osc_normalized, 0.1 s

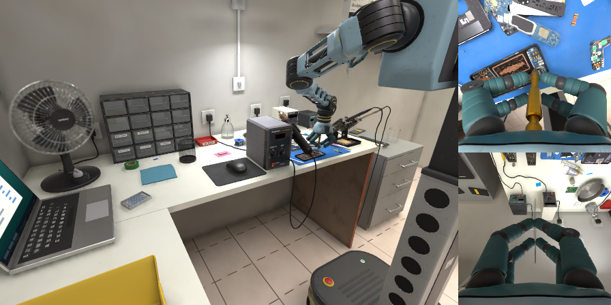R 472 -220 1169, 57 0 -82, 0 100 0, 0, tips 19 -7 130, 19 6 130, -19 9 130, -19 -7 131. L 403 -15 788, 0 -1 -100, -38 -92 1, 13, tips 19 14 109, 19 -15 109, -19 -15 109, -19 14 109. Base. Camera -331 857 1214, 82 -42 -39, -46 -89 -2

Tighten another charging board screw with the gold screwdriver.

[0.000, 0.000, 0.000, 0.000, 0.000, 0.000, 1.00, 0.000, 0.000, 0.000, 0.000, 0.000, 0.000, 0.000, 0.000, 0.000, 0.000, 0.000, 0.000, 0.006, -0.027, 0.006, 0.001, 0.001, 0.342, 0.77, 0.000, 0.000, 0.000, 0.000, 0.000, 0.000, 0.000, 0.000, 0.000, 0.000, 0.000, 0.000, 0.000, 0.000, 0.000]
